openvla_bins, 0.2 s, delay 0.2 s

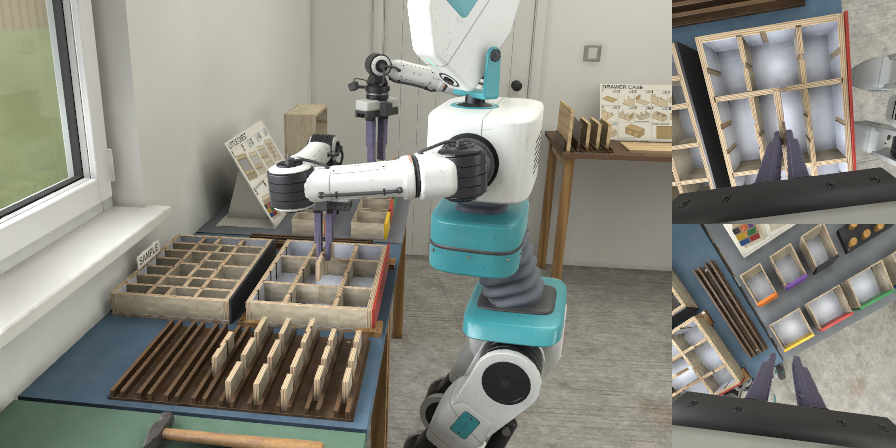R 116 -194 1932, 0 95 31, 73 -21 64, 30. L -29 72 1602, 0 95 32, 99 5 -15, 9. Base. Camera 666, 0 -95 -32

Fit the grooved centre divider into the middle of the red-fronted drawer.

128 128 128 128 128 128 61 128 134 130 128 128 128 0 128 128 128
